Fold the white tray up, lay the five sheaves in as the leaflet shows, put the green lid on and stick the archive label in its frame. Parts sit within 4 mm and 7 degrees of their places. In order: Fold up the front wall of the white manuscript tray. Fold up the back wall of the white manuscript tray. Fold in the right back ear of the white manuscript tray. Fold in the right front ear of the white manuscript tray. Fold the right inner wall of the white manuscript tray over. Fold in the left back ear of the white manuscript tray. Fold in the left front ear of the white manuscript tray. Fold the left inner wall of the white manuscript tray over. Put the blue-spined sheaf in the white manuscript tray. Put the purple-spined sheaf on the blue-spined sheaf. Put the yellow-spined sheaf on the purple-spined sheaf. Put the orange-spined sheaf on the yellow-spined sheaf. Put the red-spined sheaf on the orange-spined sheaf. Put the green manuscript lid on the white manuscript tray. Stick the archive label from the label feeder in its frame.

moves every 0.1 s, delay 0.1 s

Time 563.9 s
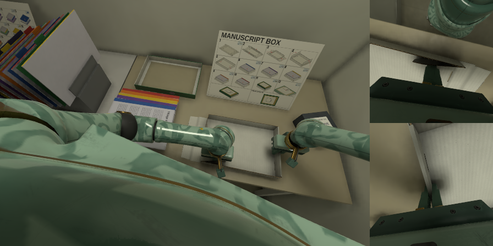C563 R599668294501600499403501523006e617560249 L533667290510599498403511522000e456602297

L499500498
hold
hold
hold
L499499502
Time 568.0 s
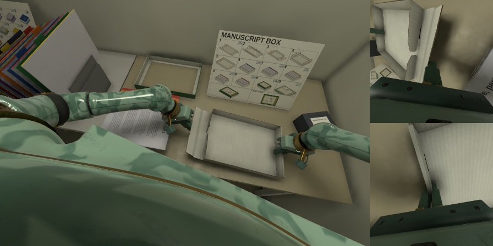C563 R600668294487599503404487523006e620561243 L508651319551585488417552519000e412588304

R497500500499500495500 L507505498502500509500
R498500500499500495500 L508505498503500511500
R498500500499500496500 L509505497503500512500
R499500500499500496500 L510504497503500513500
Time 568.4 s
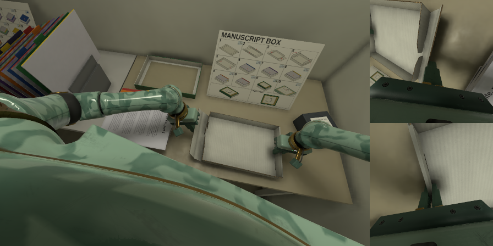C563 R599668294495600501403495523006e619560246 L511653318540591491411541520000e418590306

R498499500499500497500 L512502497503500514500
R498499500499500498500 L514500497503500515500
R498500500499500499500 L515498496503500516500
R499500499500500499500 L516497496504500516500
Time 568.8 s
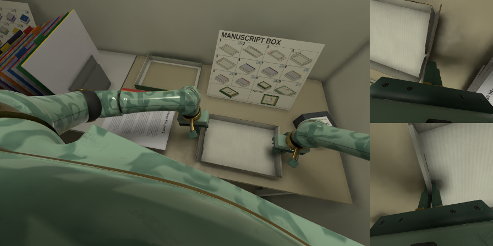C563 R599668294500600500403500523006e618560248 L516654317520598495405521522000e431592309

L519496496504500514500
L520495495503500512500
L516497496
L510501497501500502512
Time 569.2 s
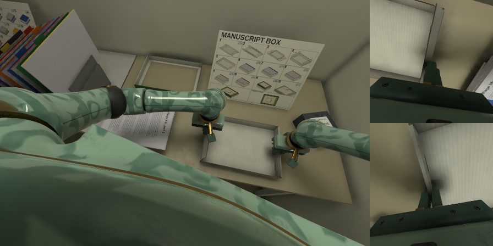C563 R599668294501600500403501523006e617560249 L523653315501600500402501522000e449592312

L503505499500500500500
R497499501 L500507499500500500525
L499509500
L500509499500500499509
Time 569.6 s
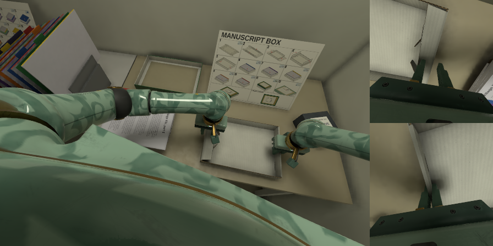C563 R599668294501600500403501523006e617560249 L524655315500600500402500522030e453592311

R499499500500500500500 L500510499
L500510499
L501510499
L501511499
